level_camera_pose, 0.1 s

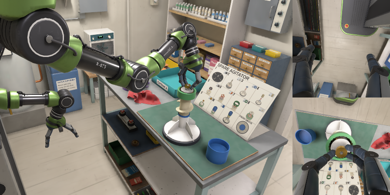R 210 487 971, -5 100 5, -69 -7 72, 22, tips 0 -22 145, 12 18 146, -12 17 146. L -408 802 934, 9 99 5, -86 10 -50, 126, tips 0 75 145, 12 -74 147, -12 -74 147. Base. Camera 1645, 2 50 87, 100 -3 0
R553622493495600505431493572022t500500500i500500500m500500500 L398700484509599505414510450126t500500500i500500500m500500500 B500500500

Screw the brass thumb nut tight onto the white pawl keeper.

R553622493493600501403493522026i500503500m500503500
